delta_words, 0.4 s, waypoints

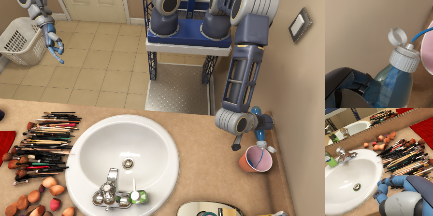R -368 504 541, 86 45 -24, -46 46 -76, 0, tips 27 65 79, 25 92 102, 5 33 54, -9 32 49. L 369 622 266, 32 89 33, -95 31 8, 33, tips 13 -15 104, 18 -61 105, 4 -61 105, -10 -61 102. Camera 778, 0 87 48, 100 0 0

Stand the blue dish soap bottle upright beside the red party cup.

R right 0 tipaway 0t500500500i500500500m500500500r500500500 L down 7 near 2 tipnear 17 tipleft 1 close 15t501465487i499518495m500511497r500505499
